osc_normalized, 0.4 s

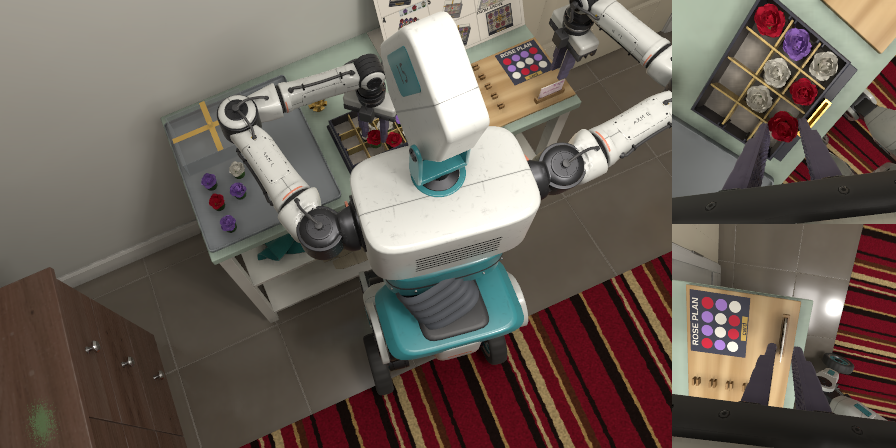R 413 -447 127, 0 0 -100, -99 -15 0, 22. L 385 52 109, 0 0 -100, -59 -81 0, 40. Base. Camera -426 207 1461, 40 0 -92, -24 -96 -11

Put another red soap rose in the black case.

[0.000, 0.000, 0.000, 0.000, 0.000, 0.000, 0.65, -0.002, 0.000, -0.230, 0.000, 0.000, 0.000, 0.44, 0.000, 0.000, 0.000]
